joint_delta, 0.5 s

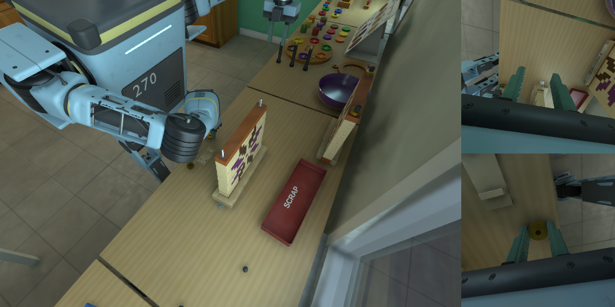R joints 86 -12 -119 103 68 -69 33, 190 95 17, -1 1 -100, -100 0 1, 30. L joints 112 81 -80 123 103 -106 -45, 329 391 344, 0 -1 -100, 100 0 0, 42. Torso joints 500. Base. Camera 600 -377 733, -31 49 -81, 86 51 -2

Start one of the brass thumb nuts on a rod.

R532513535540527474506470 B500500500
